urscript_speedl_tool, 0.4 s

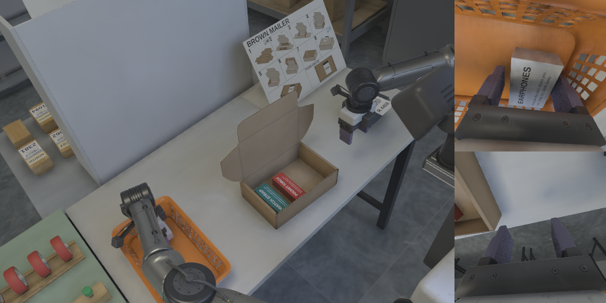R 281 821 818, 0 100 0, 80 0 60, 62. L -322 937 582, 0 100 0, -59 0 81, 74. Base. Camera 1743, -9 72 69, 99 12 0

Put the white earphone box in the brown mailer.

speedl(in_tool([0.000, 0.000, 0.000, 0.00, 0.00, 0.00]), a=5) # right
rq_move(88) # right
speedl(in_tool([-0.001, 0.000, 0.001, 0.00, 0.00, 0.00]), a=5) # left
rq_move(143) # left
set_base([0.000, 0.000, 0.000])
